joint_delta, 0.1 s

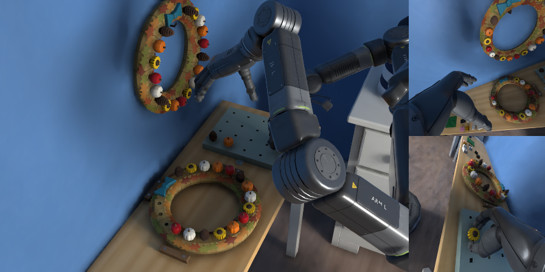R joints 59 91 -67 119 102 -42 -32, 387 -338 51, 0 0 -100, 64 77 0, 37, tips 15 21 124, 24 73 125, 6 72 125, -10 40 66, -22 39 60. L joints 137 9 -79 71 88 -101 62, 500 -13 481, 0 0 -100, -100 0 0, 96, tips 15 12 123, 21 -106 124, 4 -106 125, -13 -107 122, -28 -104 102. Torso joints 196. Base. Camera 315 853 1139, 21 -72 -66, -97 -23 -5

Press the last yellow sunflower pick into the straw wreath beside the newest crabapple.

R498500498499499504498494t500503500i500497500m500495500r500500500l501500499 B500500500
